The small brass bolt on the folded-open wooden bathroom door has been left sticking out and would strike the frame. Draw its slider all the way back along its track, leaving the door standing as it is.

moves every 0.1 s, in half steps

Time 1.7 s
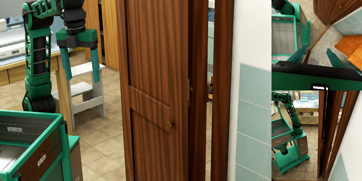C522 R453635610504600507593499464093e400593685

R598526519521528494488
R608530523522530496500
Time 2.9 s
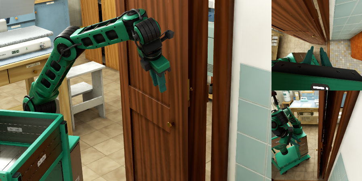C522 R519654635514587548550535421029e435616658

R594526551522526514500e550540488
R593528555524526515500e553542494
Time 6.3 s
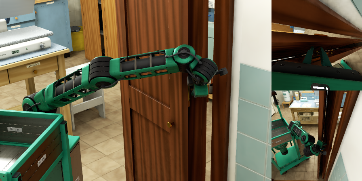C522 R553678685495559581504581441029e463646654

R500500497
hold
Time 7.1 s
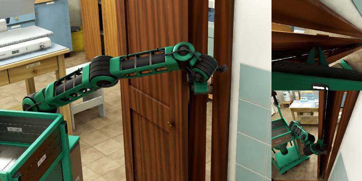C522 R553674685495559580504581441014e464645655

R501472498e501492511
R501478498e498492506
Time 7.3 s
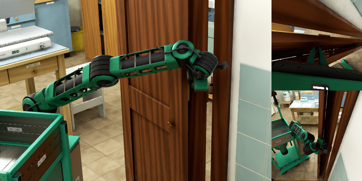C522 R553672685495559580504580441014e464645656

hold
hold
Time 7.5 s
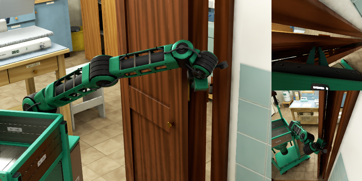C522 R553672685495559580504580441014e464645655

R500492497503500500520
R500494497
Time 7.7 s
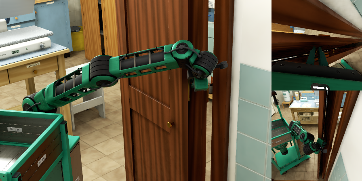C522 R553672685495559580504580441014e464645655

hold
hold
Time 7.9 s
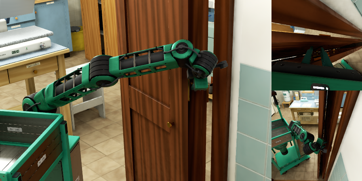C522 R553671685495559581504581441034e464645655

hold
hold
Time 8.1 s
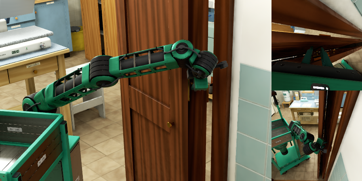C522 R553671685495559581504581441034e464645655

R502498494
R505494488500502500500
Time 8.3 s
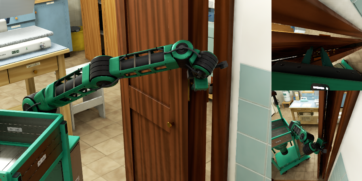C522 R553671685495559581504581441034e464645655

R510488477494512500500
R514480459492522501509
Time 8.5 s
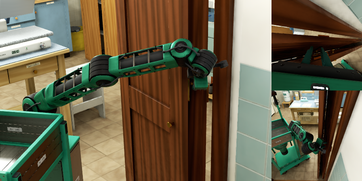C522 R554670682499561579500579439034e463645656

R517474441489530501500
R521476428487534502516
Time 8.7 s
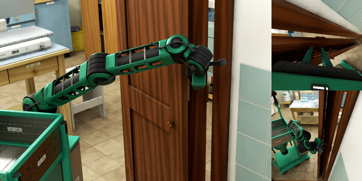C522 R556667675508564576492577436034e461642655

R518480431489530501500
R517486435489526501500
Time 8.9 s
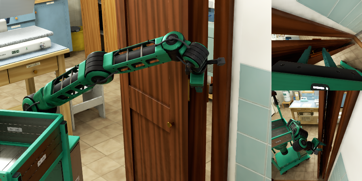C522 R558666668516567572485574434050e460641655

R509488460494516500500
R505494483497506500500
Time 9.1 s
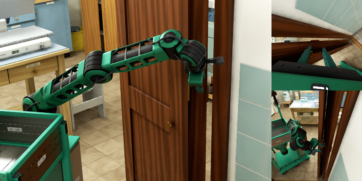C522 R559665665519569570482573434050e459640654

hold
hold
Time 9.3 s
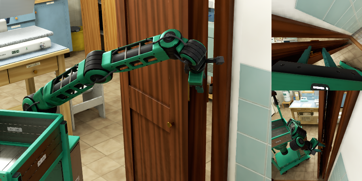C522 R559665665519569570481572433050e459640655

hold
hold
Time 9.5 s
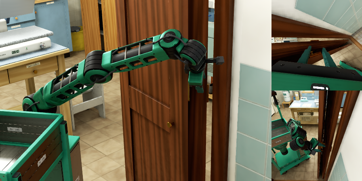C522 R559665665519569570481572433050e459640655

hold
hold
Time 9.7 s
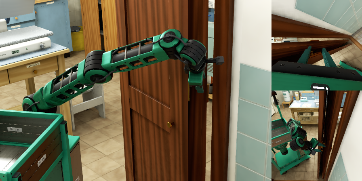C522 R559665665519569570481572433050e459640655

hold
hold
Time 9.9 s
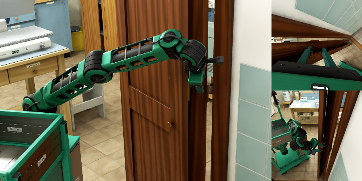C522 R559665665519569570481572433050e459640655

hold
hold
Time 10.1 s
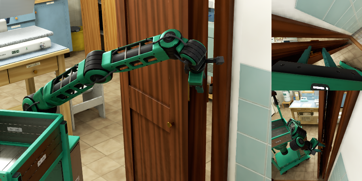C522 R559665665519569570481572433050e459640655

hold
hold
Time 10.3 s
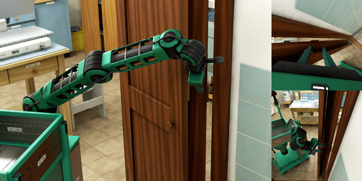C522 R559665665519569570481572433050e459640655

hold
hold
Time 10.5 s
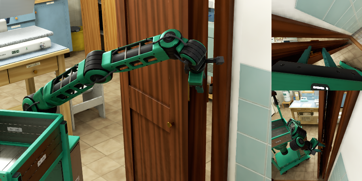C522 R559665665519569570481572433050e459640655

hold
hold
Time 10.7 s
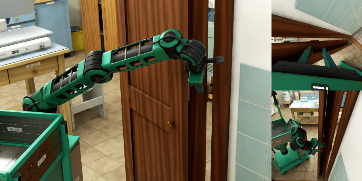C522 R559665665519569570481572433050e459640655

done
